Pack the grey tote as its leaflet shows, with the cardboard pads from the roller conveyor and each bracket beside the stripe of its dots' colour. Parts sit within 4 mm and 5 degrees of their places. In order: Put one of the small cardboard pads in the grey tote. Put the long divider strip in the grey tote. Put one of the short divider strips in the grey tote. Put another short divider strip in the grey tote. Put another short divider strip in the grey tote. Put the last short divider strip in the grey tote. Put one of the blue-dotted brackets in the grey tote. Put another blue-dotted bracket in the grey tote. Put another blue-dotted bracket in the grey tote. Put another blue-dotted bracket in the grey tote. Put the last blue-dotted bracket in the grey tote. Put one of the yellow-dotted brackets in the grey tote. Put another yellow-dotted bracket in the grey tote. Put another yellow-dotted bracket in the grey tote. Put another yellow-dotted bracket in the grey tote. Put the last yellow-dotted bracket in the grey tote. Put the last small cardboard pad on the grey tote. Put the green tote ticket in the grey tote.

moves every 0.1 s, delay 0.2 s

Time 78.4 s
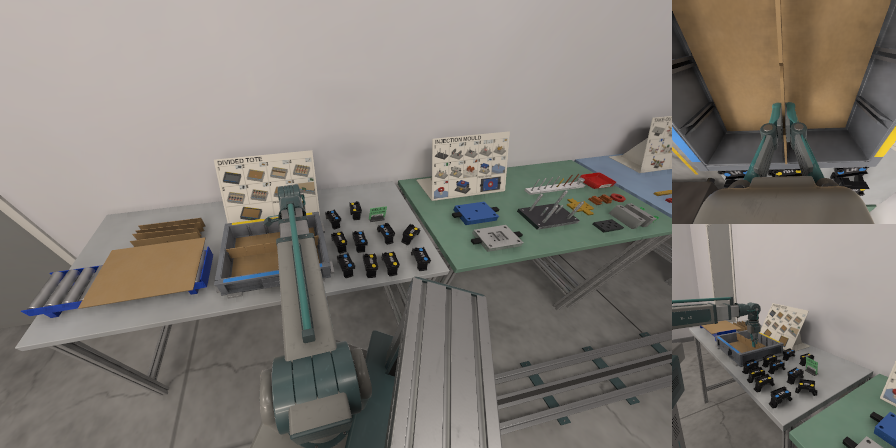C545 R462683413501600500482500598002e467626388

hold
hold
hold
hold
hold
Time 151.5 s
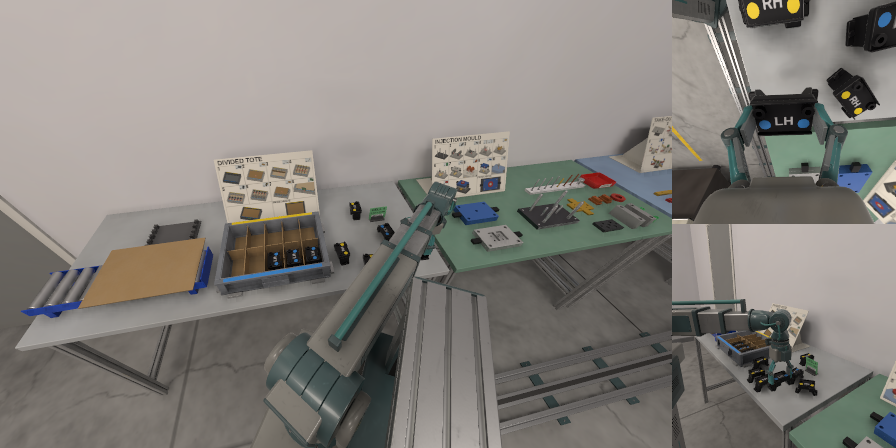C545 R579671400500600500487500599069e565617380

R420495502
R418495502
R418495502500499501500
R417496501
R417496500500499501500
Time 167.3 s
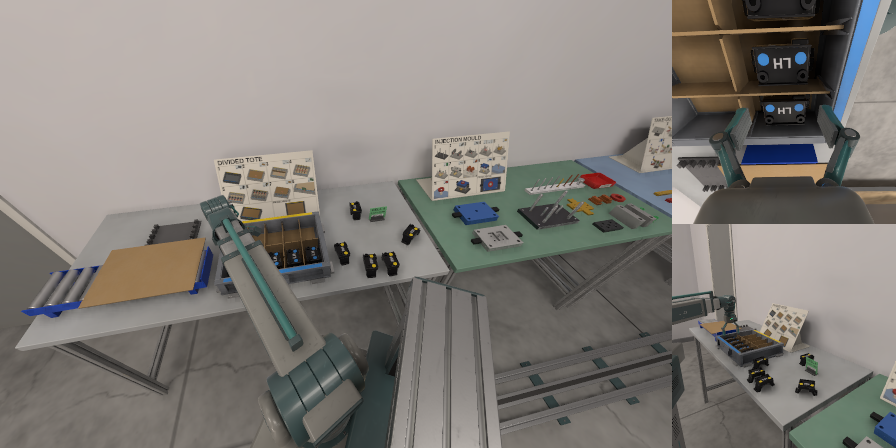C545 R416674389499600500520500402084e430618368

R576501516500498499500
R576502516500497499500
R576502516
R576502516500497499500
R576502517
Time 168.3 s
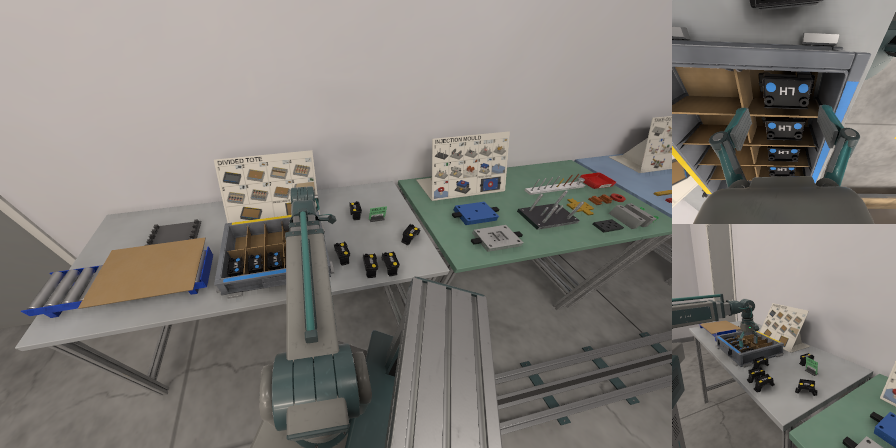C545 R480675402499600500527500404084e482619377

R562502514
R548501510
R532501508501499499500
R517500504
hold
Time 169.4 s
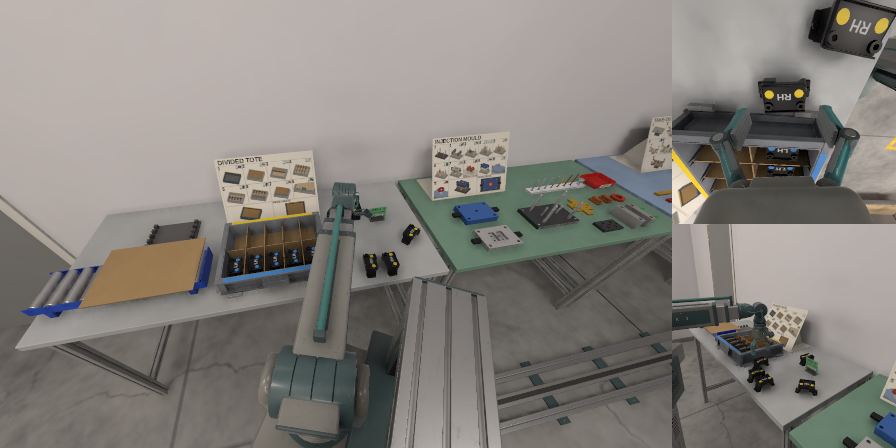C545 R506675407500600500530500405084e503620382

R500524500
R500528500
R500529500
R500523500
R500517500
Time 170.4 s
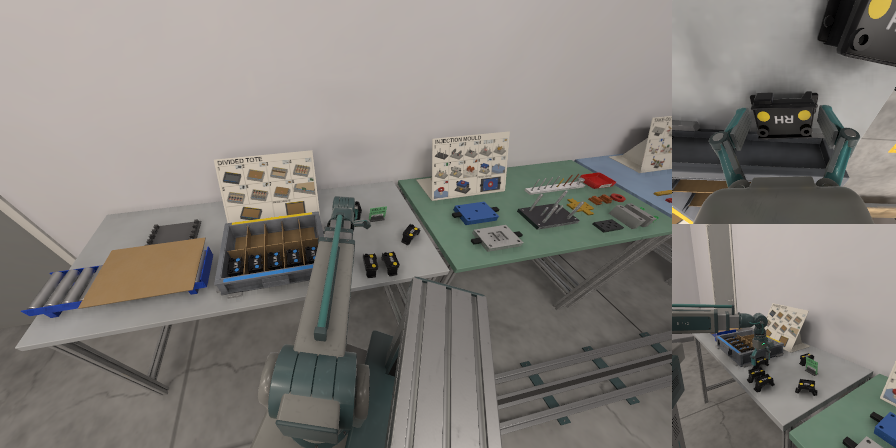C545 R506689407500600500530500405084e503631382

hold
hold
hold
hold
hold
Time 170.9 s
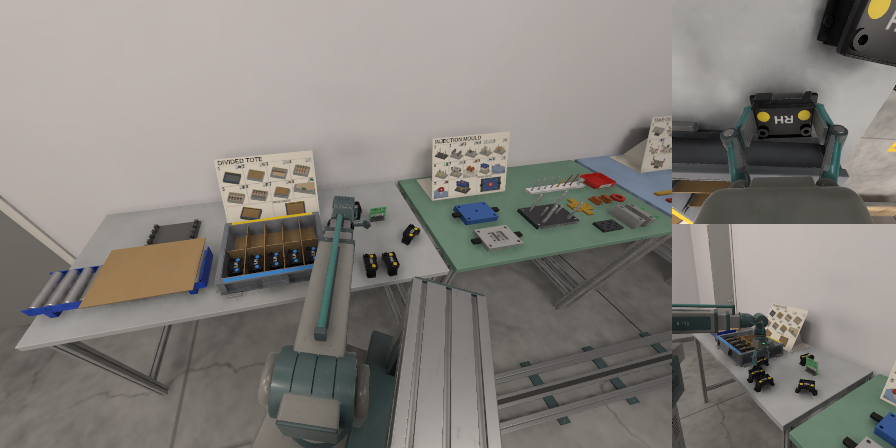C545 R506689407500600499530499405069e503631383

hold
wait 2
R500493500
R500484500
R500467500
R499454501
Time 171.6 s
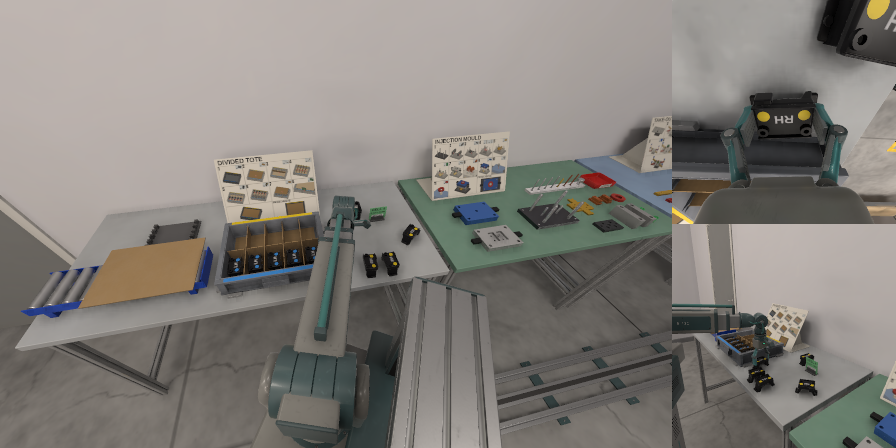C545 R506687407500600499530499405069e503629382

R494449504
R488454508500501500500
R485468510
R483481512500502500500
R477489516500502500500
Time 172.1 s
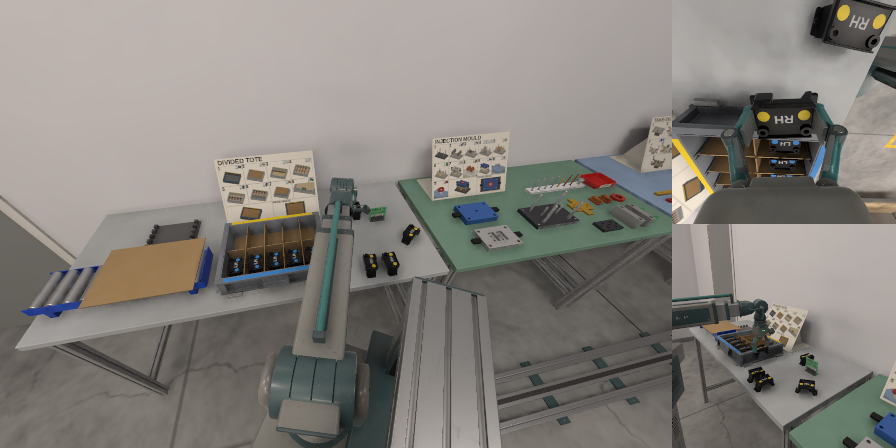C545 R503669409500600500529500404069e500614384

R467493523500503500500
R453497532500504500500
R443501539500505500500
R441504540500506501500
R445505537500505501500
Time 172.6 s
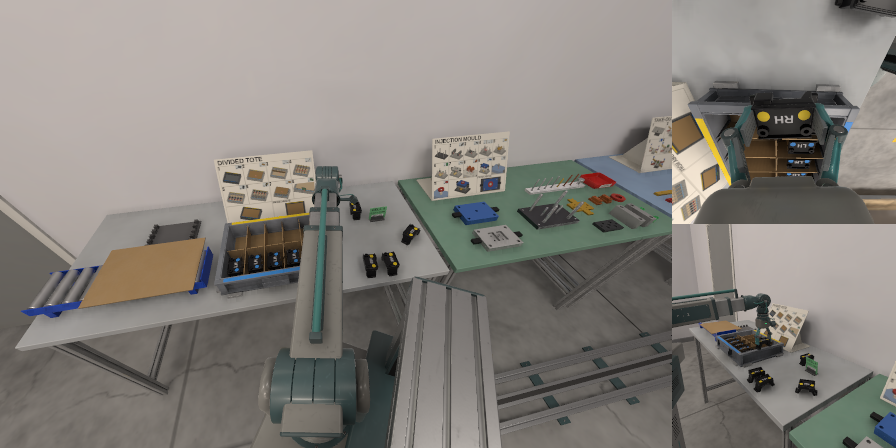C545 R488666420501600499524499403069e488612395

R458504529500504501500
R470503520
R484501511
R494500504501501500500
hold
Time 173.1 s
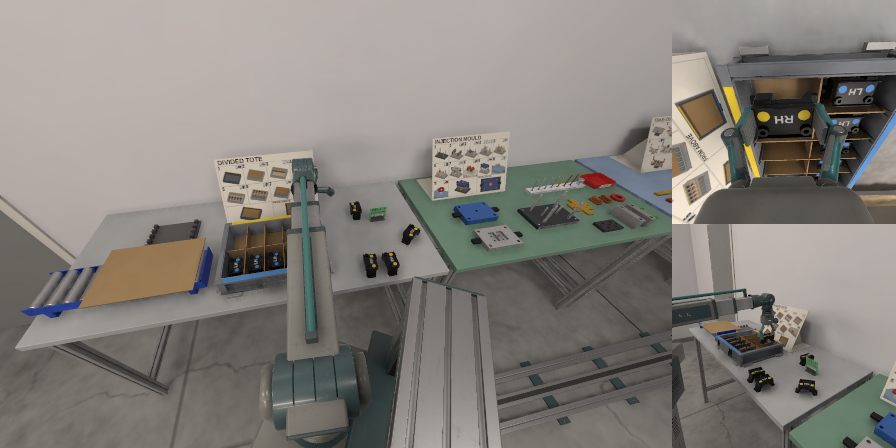C545 R471668431500600499519499402069e474613407

hold
hold
R500505500
R500511500
R500522500
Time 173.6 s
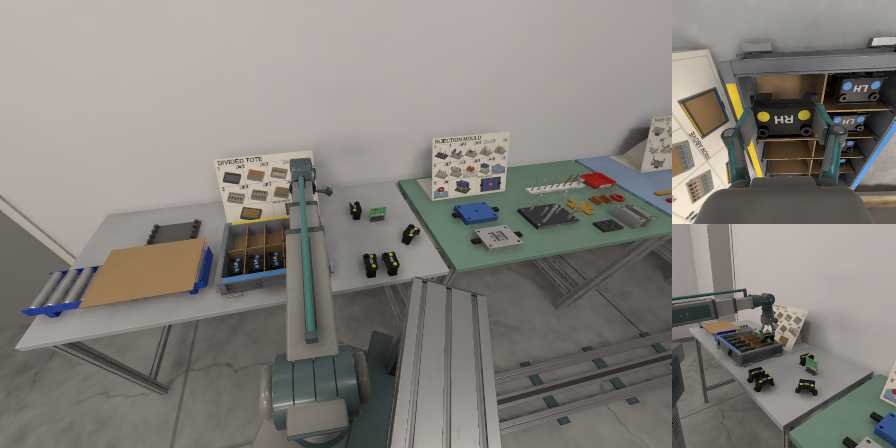C545 R471668432500600500519500402069e474613407

R500530500
R500537500
R500537499500500501500
R500531499
R500522500
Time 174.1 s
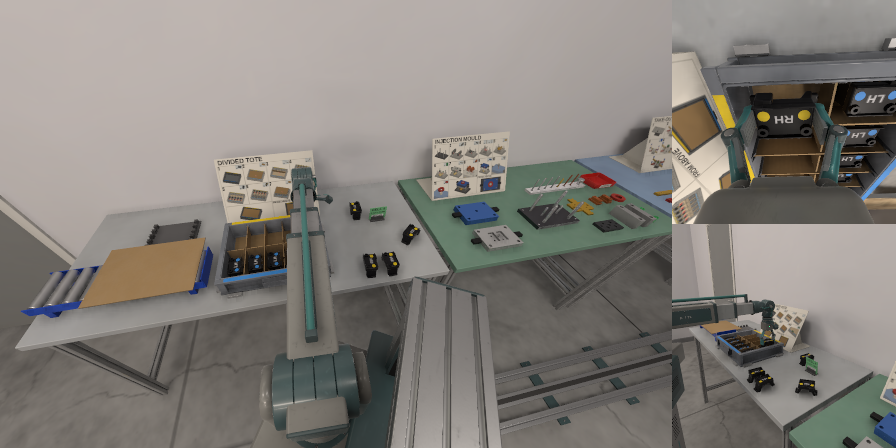C545 R471679432500600500519500402069e474621407

R500513500
R500507500500500500515
R500503500
hold
hold
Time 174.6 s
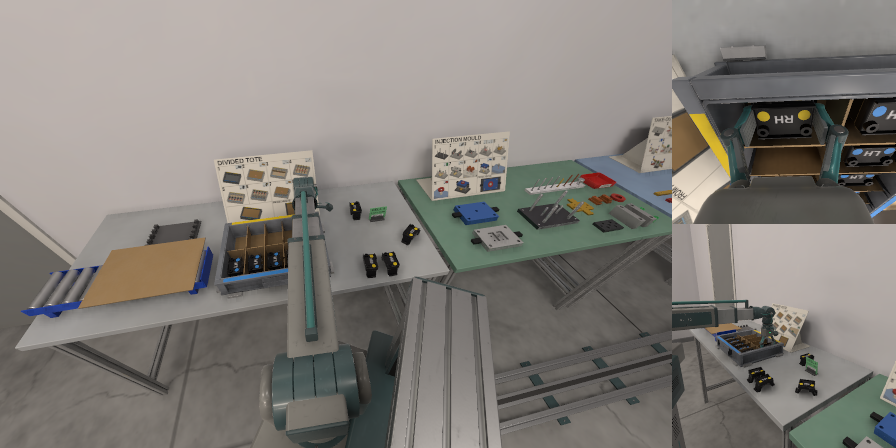C545 R471687432500600500519500402077e474629407

hold
hold
R500494500
R500486500
R502473499
R505464497
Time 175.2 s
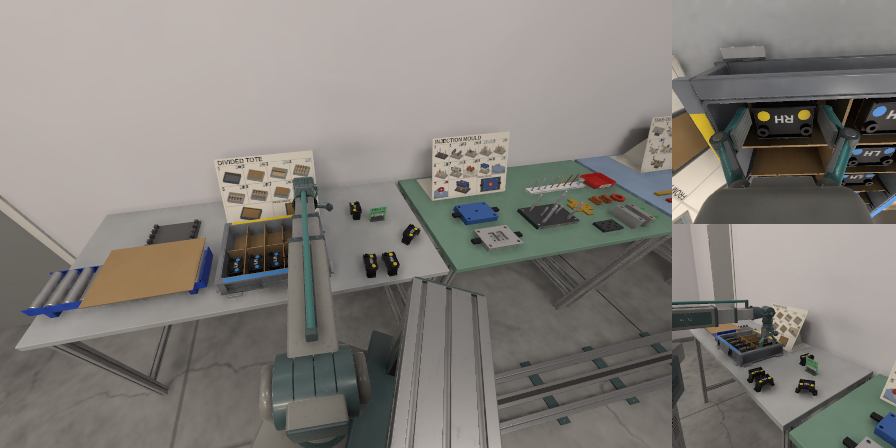C545 R471685432500600500519500402084e474628407

R515467490
R528477483500501500500
R543489473500502500500
R555496466500503500500
R562501461500503499500
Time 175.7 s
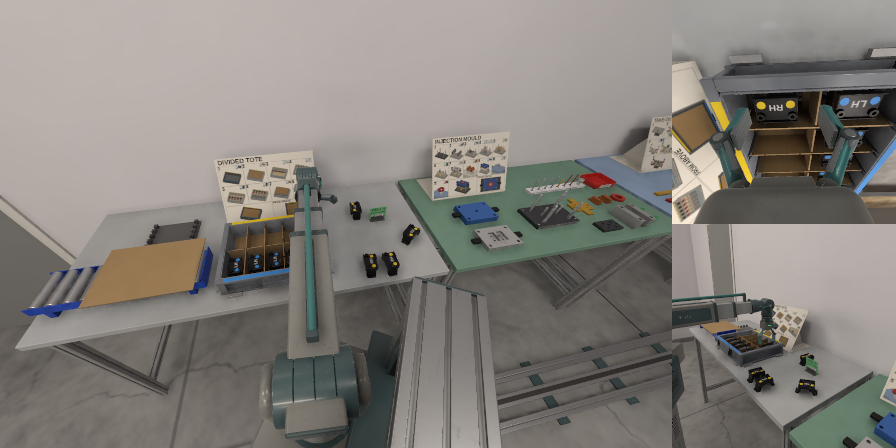C545 R479674427499600500518500402084e481618402

R565502459500503499500
R565503459500503499500
R565502459500503500500
R565503460499503500500
R564502460499503499500
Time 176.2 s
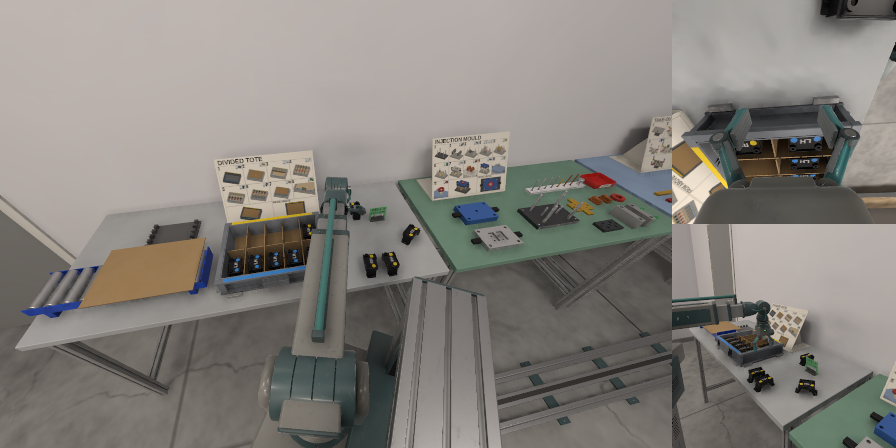C545 R505674410499600500513500401084e503619385

R559502463499503499500
R552502467
R540502476500502499500
R527501484
R514501492
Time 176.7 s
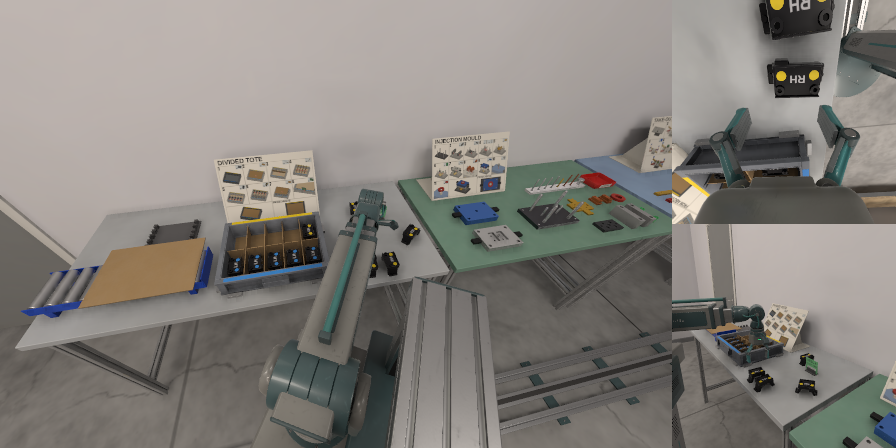C545 R529675394499600500510500400084e521619371

R506500497
R502500499
hold
hold
R500504500
R500508500
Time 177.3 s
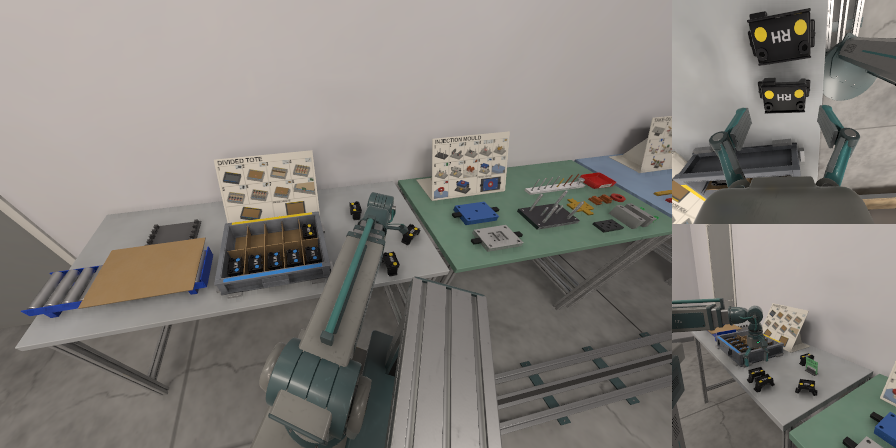C545 R533675392500600500509500400084e524620369

R500517500
R500523500
R500528500
R500528500
R500523500
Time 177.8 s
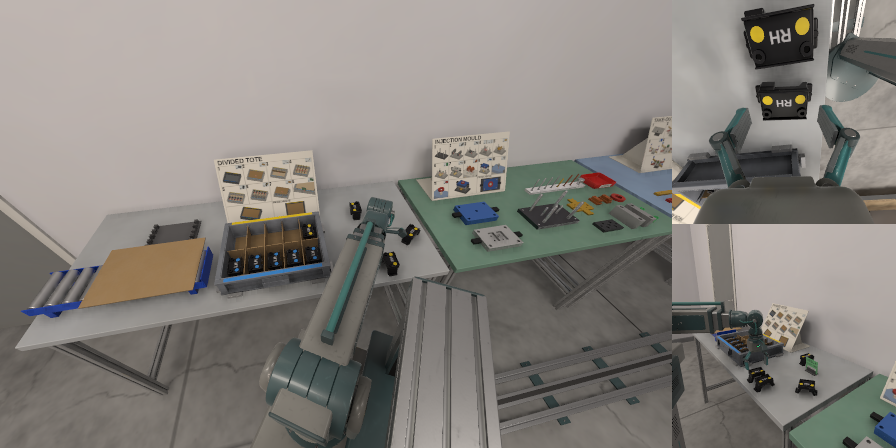C545 R533681392500600500509500400084e524623369

R500517500
hold
hold
R500501500
R500500500500500500474
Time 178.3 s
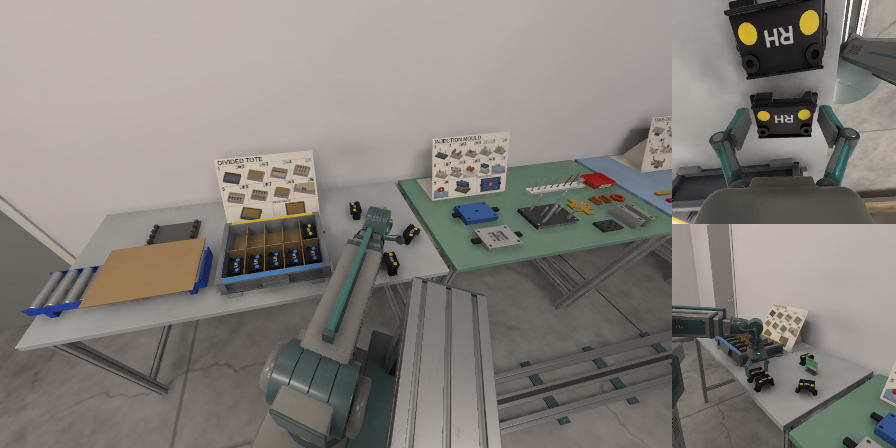C545 R533689392500600500509500400084e524631369

hold
hold
hold
hold
hold
hold
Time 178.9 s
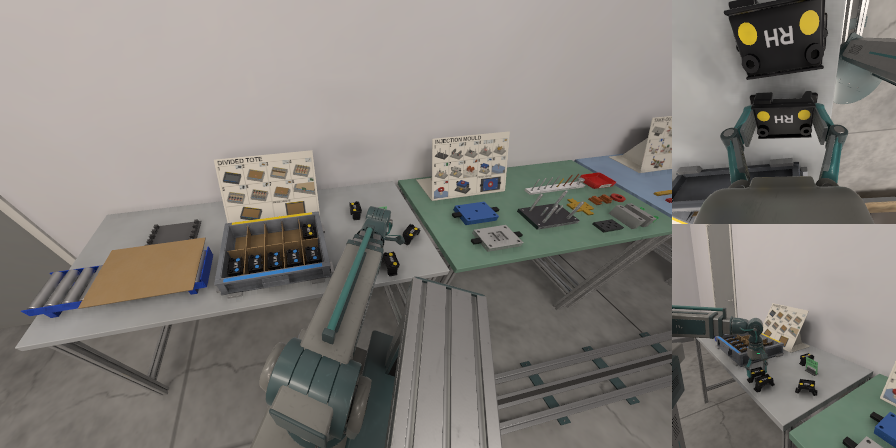C545 R533689392500600500509500400069e524631369

hold
R500493500
R500484500
R500467500
R499455500
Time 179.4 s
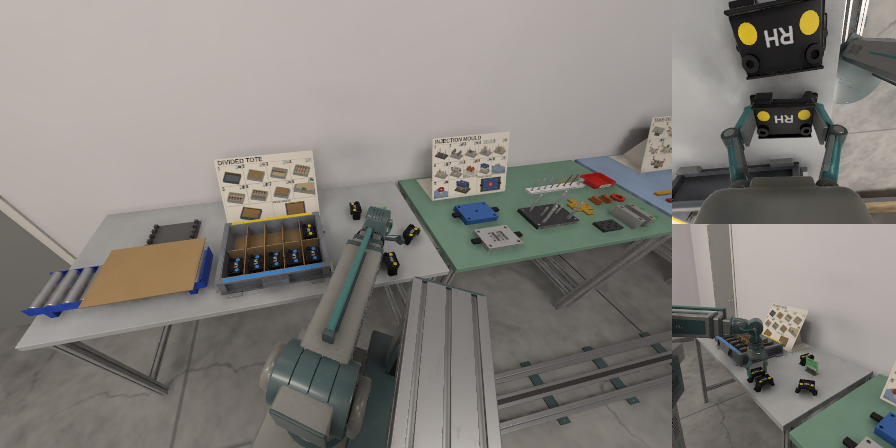C545 R533688392500600500509500400069e524629369

R491451504
R481457508
R462470517500499500500
R446481524500498500500
R433489530500497500500
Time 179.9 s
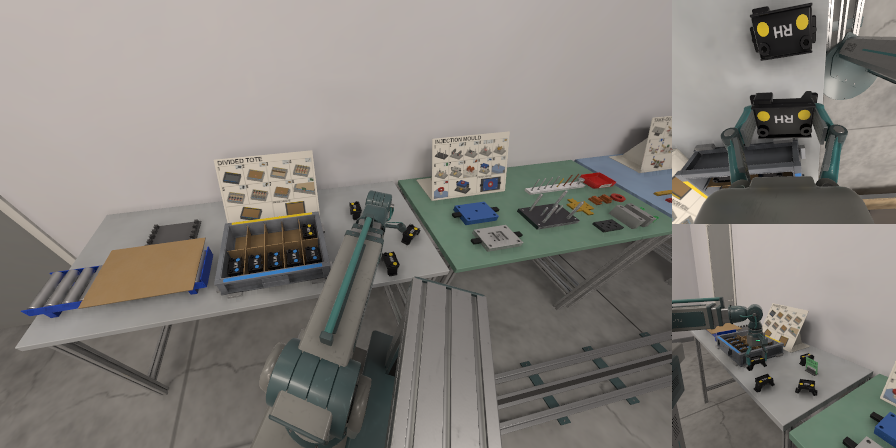C545 R530672393500600500509500400069e522617370

R428492532500497501500
R426494533500497501500
R426495533500497501500
R425498533500497501500
R425500533
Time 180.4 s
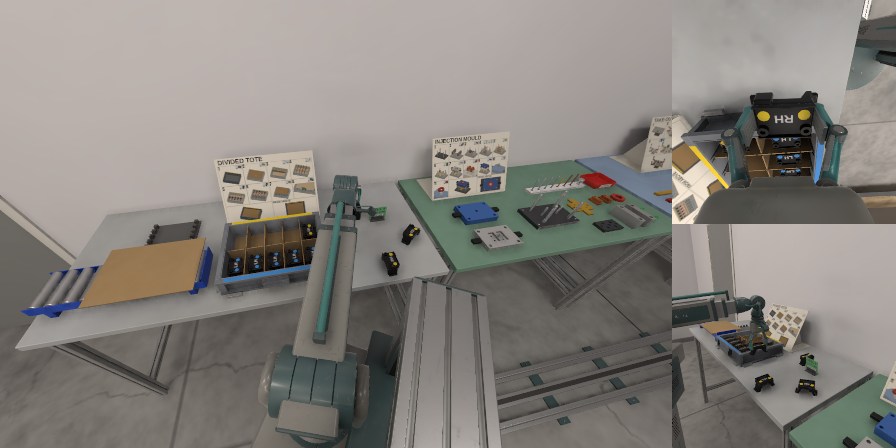C545 R501666406501600500513500401069e496612383

R425502533500498501500
R426503533500497501500
R430504531
R437504528500497501500
R452503521
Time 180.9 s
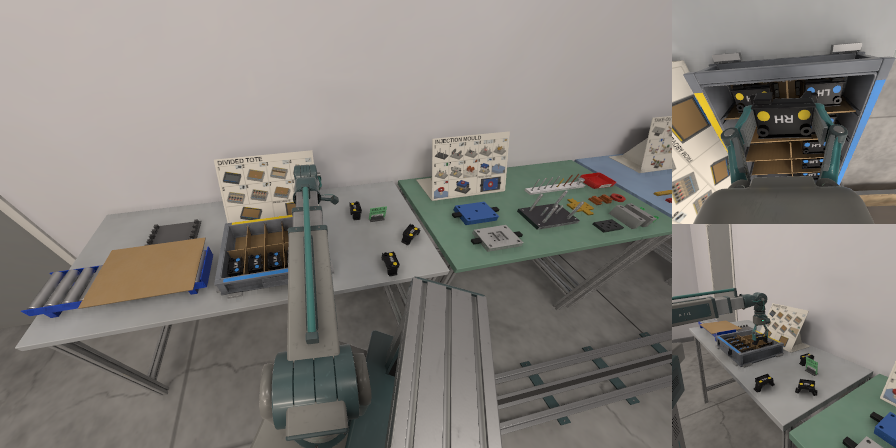C545 R470666421501600499517499401069e471612398

R467502515
R483501508
R493501503
hold
hold
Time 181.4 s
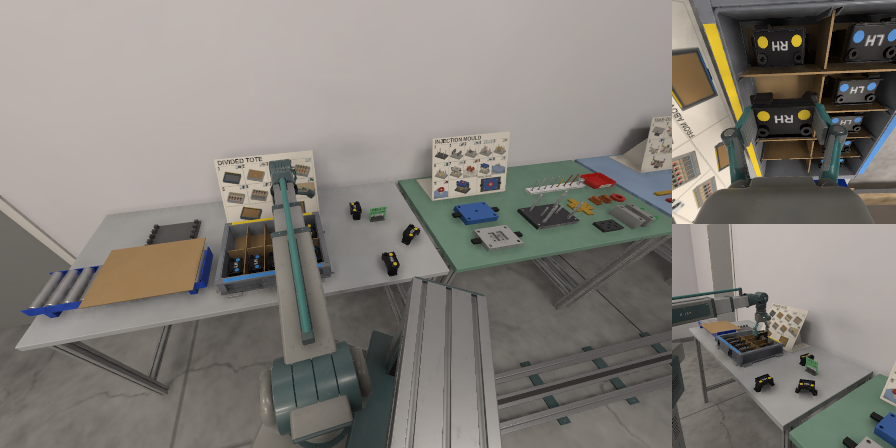C545 R453667428500600499519499402069e459613404

hold
R500504500
R500510500
R500522500
R500531500501500500500
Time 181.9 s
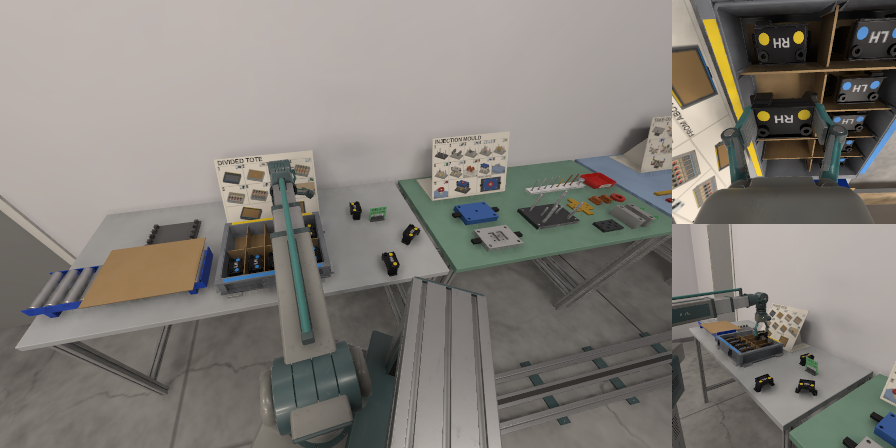C545 R453669428500600499519499402069e459614404

R501537500
R501537500
R501531500
R500522500
R500513500
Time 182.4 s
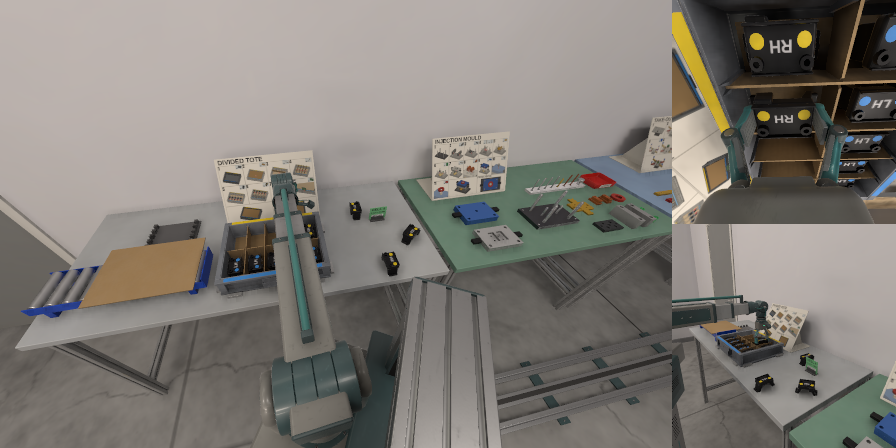C545 R453683428500600500519500402069e459626404

R500507500500500500515
hold
hold
hold
hold
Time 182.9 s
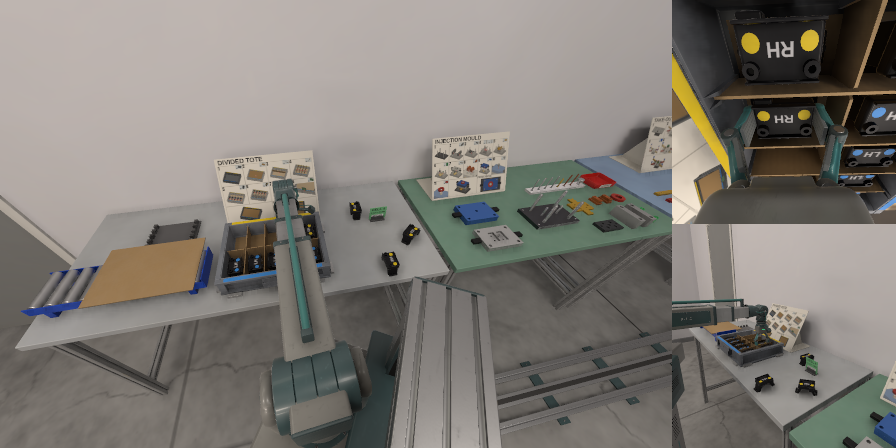C545 R453687428500600500519500402076e459629404

hold
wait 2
R500492500
R500484500
R502471500
R507463500500499500500
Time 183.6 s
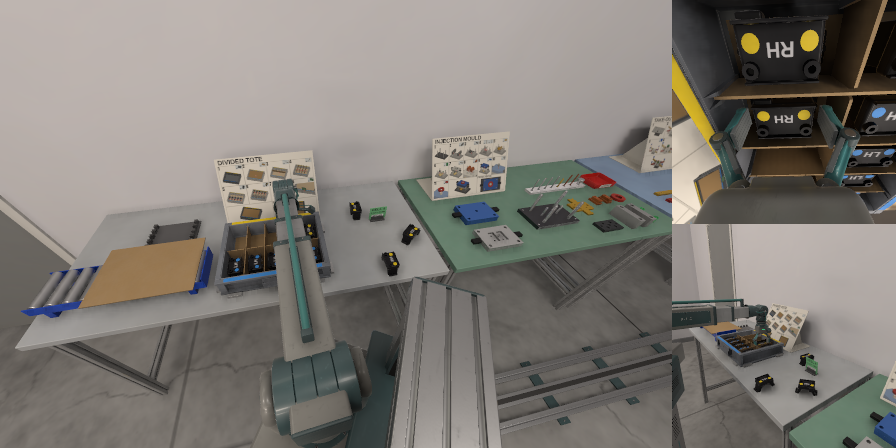C545 R453685428500600500519500402084e459627404

R519467501500493500500
R532478501500485500500
R550491502500474500500
R563497502500467499500
R573500502500462499500
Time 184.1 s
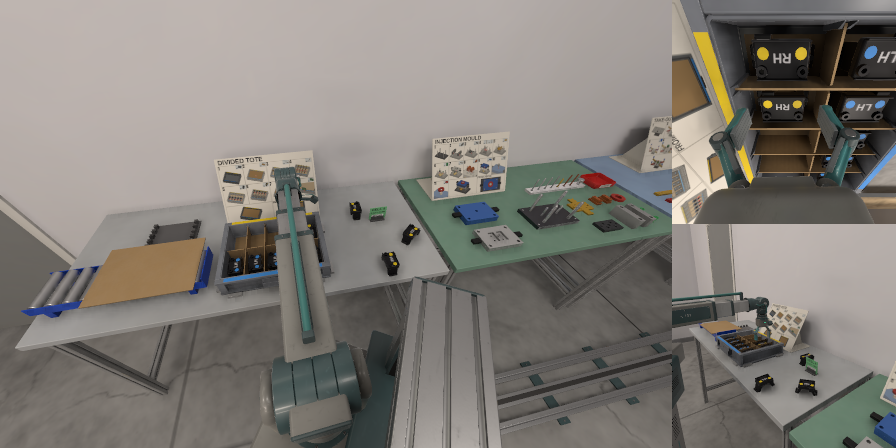C545 R460673429500600500528500404084e467618404

R577501502500461499500
R578502502500460500500
R578502503500459500500
R579502503500459499500
R579501503500459499500
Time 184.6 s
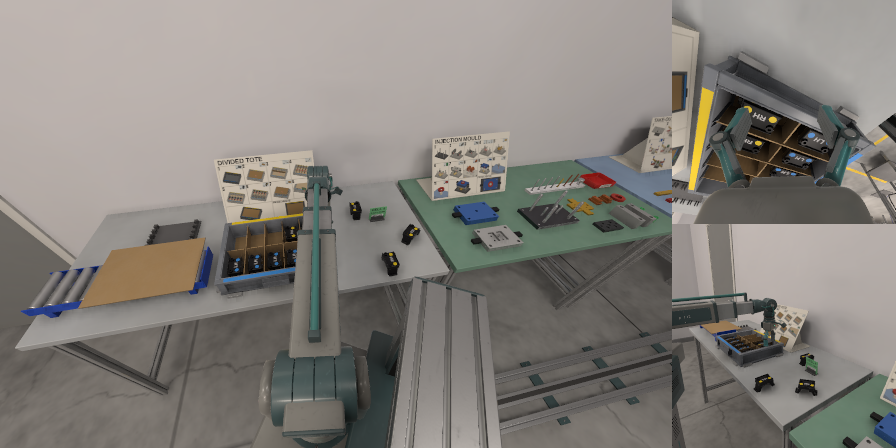C545 R491673429499600500575501433084e494618404

R579501502500459499500
R578501502500459499500
R578502502500459499500
R579502503500459499500
R579501503500460499500
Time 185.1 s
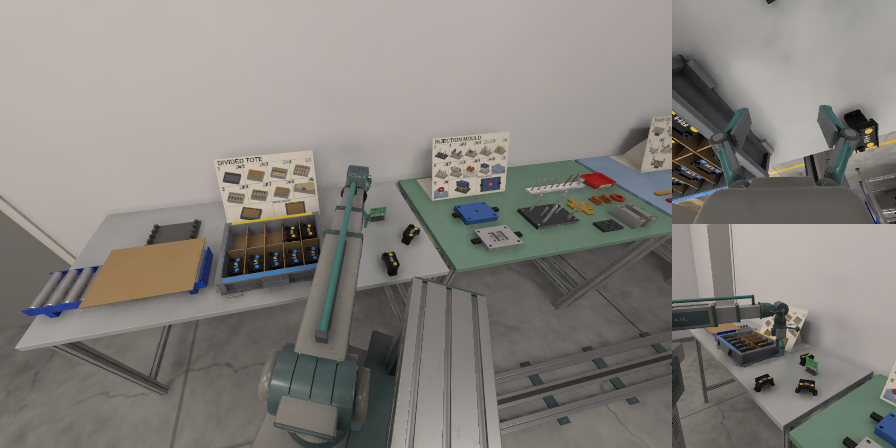C545 R525674430499600500599501488084e522618406

R579501503500460499500
R578501503500460499500
R577501503500460499500
R571501503500463499500
R562501502500467499500
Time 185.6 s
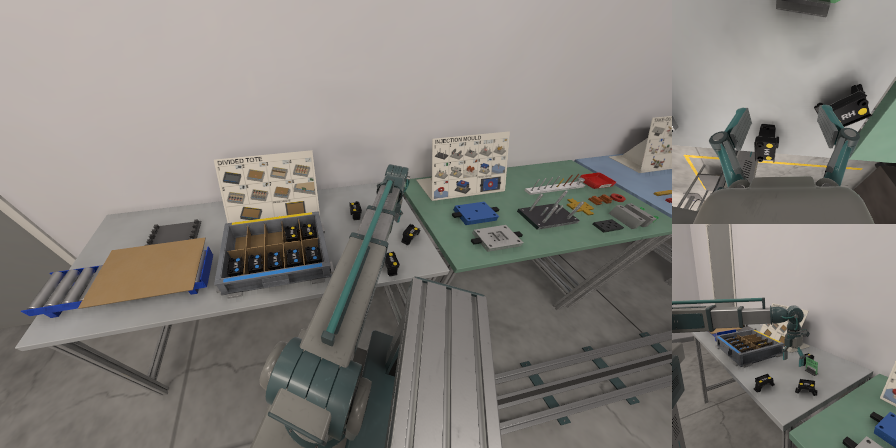C545 R558675431500600500589500545084e551619408

R546501501500476499500
R530501501500484499500
R516500500500491499500
hold
R502500500500499500500
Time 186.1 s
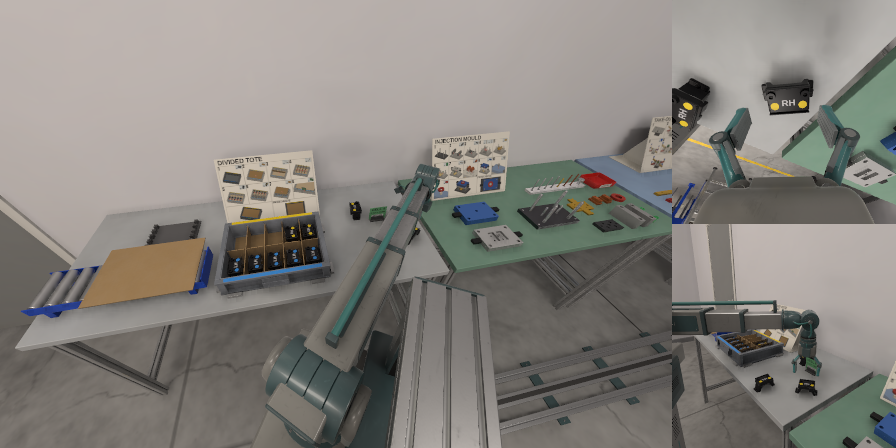C545 R580675431500600500565500576084e568619410

hold
hold
R499504500
R499508500
R500517500
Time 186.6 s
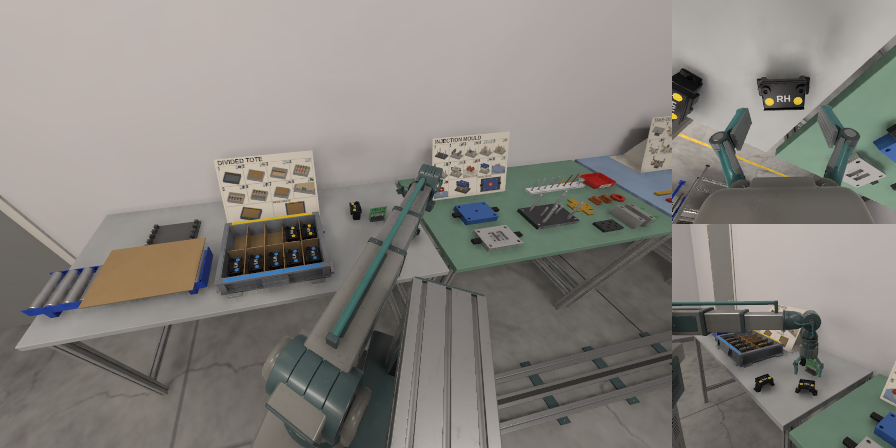C545 R581675431500600500563500577084e568619410

R500524500
R500529500
R500529500
R500524500
R500517500
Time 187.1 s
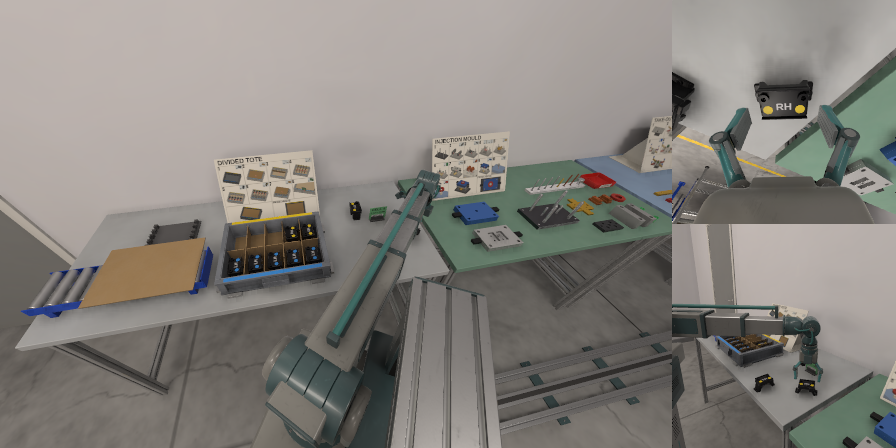C545 R581683431500600500563500577084e568627410

R500509500
hold
hold
R500500500500500500474
hold
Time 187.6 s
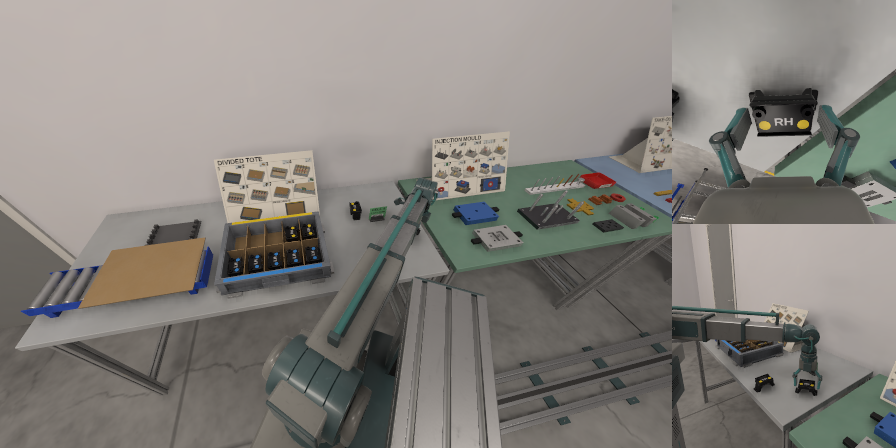C545 R581689431500600500563500577084e568631410

hold
hold
hold
hold
hold
